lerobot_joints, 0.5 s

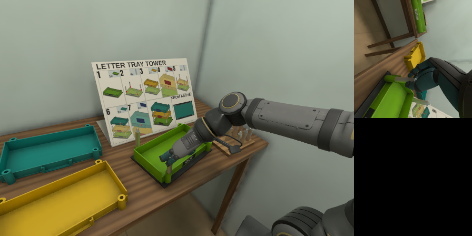R joints 21 -24 12 129 52 57 -121, 391 68 99, 46 -8 -88, 17 98 0, 9, tips 12 30 105, 18 52 105, 2 51 104. Torso joints 327. Camera 172 360 450, 52 -68 -51, -75 -66 12
{"j1.pos": 21.1, "j2.pos": -23.6, "j3.pos": 12.3, "j4.pos": 128.8, "j5.pos": 51.6, "j6.pos": 57.5, "j7.pos": -120.9, "grip.pos": 12, "thumb_x.pos": 12.3, "thumb_y.pos": 29.7, "thumb_z.pos": 104.6, "index_x.pos": 18.1, "index_y.pos": 52.0, "index_z.pos": 105.3, "middle_x.pos": 2.5, "middle_y.pos": 51.3, "middle_z.pos": 103.6, "t1.pos": 326.6}

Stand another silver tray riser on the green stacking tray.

{"j1.pos": 21.7, "j2.pos": -24.5, "j3.pos": 12.1, "j4.pos": 122.5, "j5.pos": 48.7, "j6.pos": 62.7, "j7.pos": -115.2, "grip.pos": 27, "thumb_x.pos": 12.3, "thumb_y.pos": 20.9, "thumb_z.pos": 104.7, "index_x.pos": 18.1, "index_y.pos": 57.7, "index_z.pos": 105.3, "middle_x.pos": 3.5, "middle_y.pos": 58.1, "middle_z.pos": 104.7, "t1.pos": 326.6}
